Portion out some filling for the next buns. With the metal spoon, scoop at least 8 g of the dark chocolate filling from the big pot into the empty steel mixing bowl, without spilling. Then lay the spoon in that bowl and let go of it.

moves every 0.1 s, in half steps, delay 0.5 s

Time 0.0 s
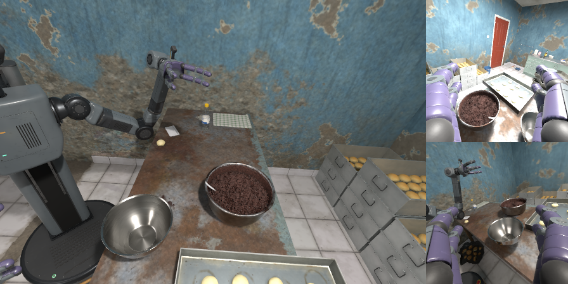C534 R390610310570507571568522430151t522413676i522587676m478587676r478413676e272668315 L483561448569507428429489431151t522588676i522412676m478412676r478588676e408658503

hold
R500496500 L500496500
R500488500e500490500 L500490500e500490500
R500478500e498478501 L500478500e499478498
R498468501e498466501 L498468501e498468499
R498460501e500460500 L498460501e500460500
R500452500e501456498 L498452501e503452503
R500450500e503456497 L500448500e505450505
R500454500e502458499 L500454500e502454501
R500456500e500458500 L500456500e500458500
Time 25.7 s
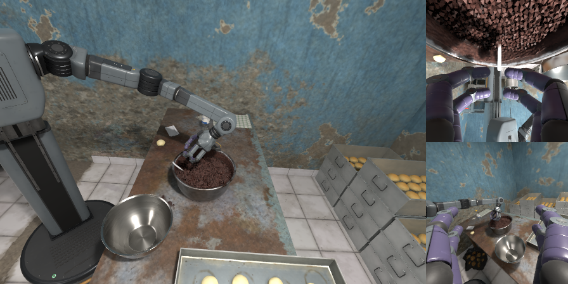C534 R390558310570507571568522430151t522413676i522587676m478587676r478413676e272615315 L480654445431573500500500400023t522521656i522479656m478479656r478521656e430579484

hold
hold
hold
hold
hold
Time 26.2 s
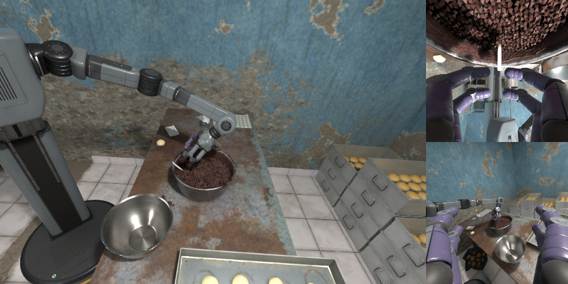C534 R390558310570507571568522430151t522413676i522587676m478587676r478413676e272615315 L480654445431573500500500400023t522521656i522479656m478479656r478521656e430579484

hold
hold
hold
hold
hold
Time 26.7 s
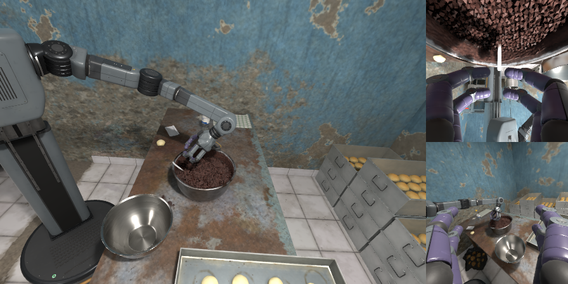C534 R390558310570507571568522430151t522413676i522587676m478587676r478413676e272615315 L480654445431573500500500400023t522521656i522479656m478479656r478521656e430579484

hold
hold
hold
hold
hold
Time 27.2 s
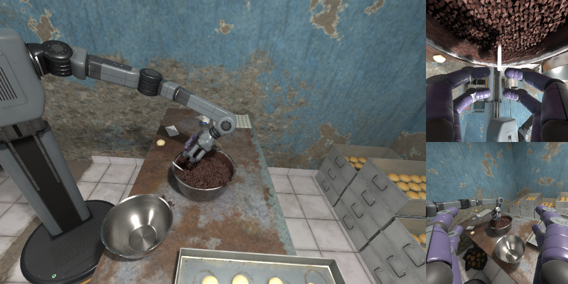C534 R390558310570507571568522430151t522413676i522587676m478587676r478413676e272615315 L480654445431573500500500400023t522521656i522479656m478479656r478521656e430579484

hold
hold
hold
hold
hold
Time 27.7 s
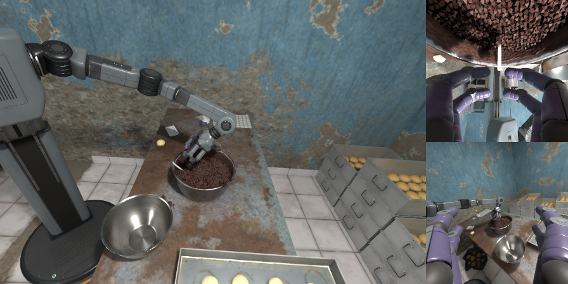C534 R390558310570507571568522430151t522413676i522587676m478587676r478413676e272615315 L480654445431573500500500400023t522521656i522479656m478479656r478521656e430579484

hold
hold
hold
hold
hold
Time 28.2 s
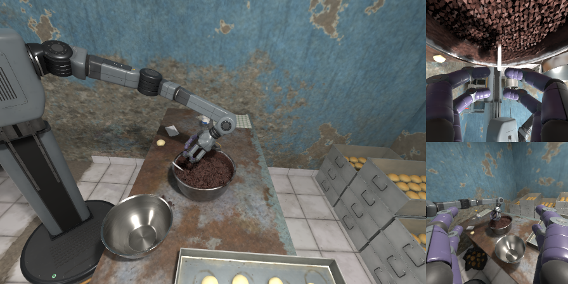C534 R390558310570507571568522430151t522413676i522587676m478587676r478413676e272615315 L480654445431573500500500400023t522521656i522479656m478479656r478521656e430579484

hold
hold
hold
hold
hold
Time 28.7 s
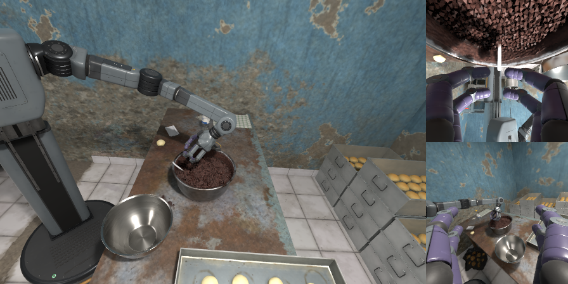C534 R390558310570507571568522430151t522413676i522587676m478587676r478413676e272615315 L480654445431573500500500400023t522521656i522479656m478479656r478521656e430579484

hold
hold
hold
hold
hold
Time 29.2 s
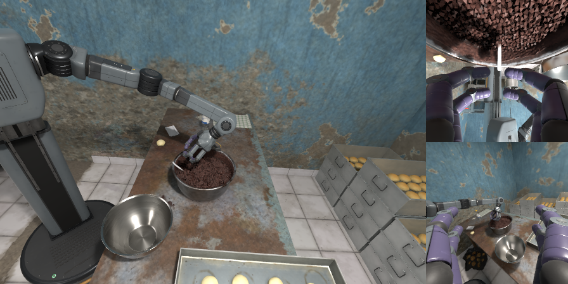C534 R390558310570507571568522430151t522413676i522587676m478587676r478413676e272615315 L480654445431573500500500400023t522521656i522479656m478479656r478521656e430579484

hold
hold
hold
hold
L500502500
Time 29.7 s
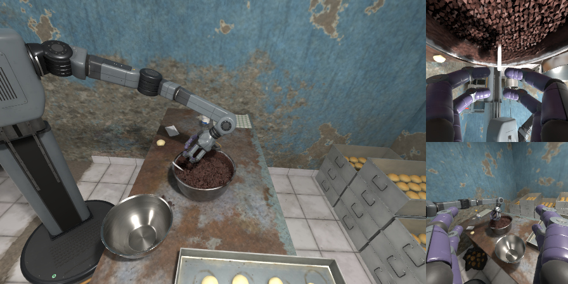C534 R390558310570507571568522430151t522413676i522587676m478587676r478413676e272615315 L480654445431573500500500400023t522521656i522479656m478479656r478521656e430579484

L496518499
L493538496500498500500
L489558497500496500500
L488568495500496500500
L484568496
